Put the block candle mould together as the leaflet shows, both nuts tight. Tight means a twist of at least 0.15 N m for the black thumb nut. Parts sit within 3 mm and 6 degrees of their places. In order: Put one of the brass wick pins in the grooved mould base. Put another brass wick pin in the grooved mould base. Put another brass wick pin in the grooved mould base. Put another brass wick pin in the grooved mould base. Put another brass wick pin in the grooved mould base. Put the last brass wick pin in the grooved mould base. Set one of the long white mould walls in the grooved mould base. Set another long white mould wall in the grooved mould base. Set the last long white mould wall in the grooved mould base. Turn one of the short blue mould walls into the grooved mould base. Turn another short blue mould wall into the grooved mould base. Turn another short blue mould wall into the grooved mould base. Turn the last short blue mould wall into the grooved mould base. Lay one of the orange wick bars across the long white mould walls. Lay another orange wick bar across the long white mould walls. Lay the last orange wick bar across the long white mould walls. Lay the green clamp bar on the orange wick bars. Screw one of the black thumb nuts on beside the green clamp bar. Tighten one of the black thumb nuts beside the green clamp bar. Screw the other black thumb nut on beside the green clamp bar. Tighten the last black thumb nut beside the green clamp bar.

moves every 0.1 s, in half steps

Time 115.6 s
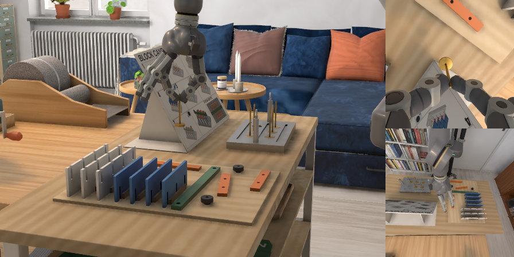C515 R495576633490599498404490475000t500488675i530596676m500510678r470598675e587464608

R590476549
R587474554
R584474559
R581476565
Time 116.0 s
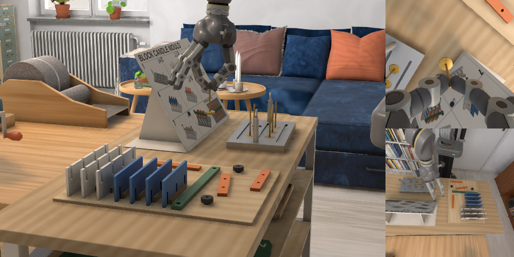C515 R514571645490599498404490475000t500488675i530594676m500510678r470596676e600457607

R576476569
R570476575500502500500
R565476579
R560480585
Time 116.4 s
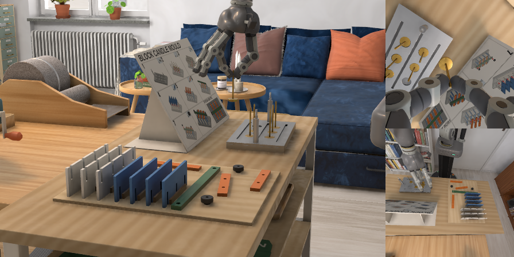C515 R530565661489599498404489476000t500488675i530594676m500510678r470596676e608455608

R556486587
R555500589
R553516588
R546542577
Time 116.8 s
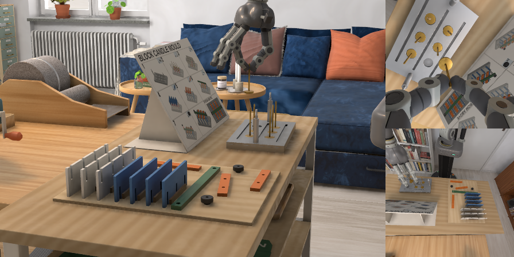C515 R543565681490599497404489476000t500488675i530594676m500510678r470596676e610457615

R538568563
R526586543
R516590525
R507576508
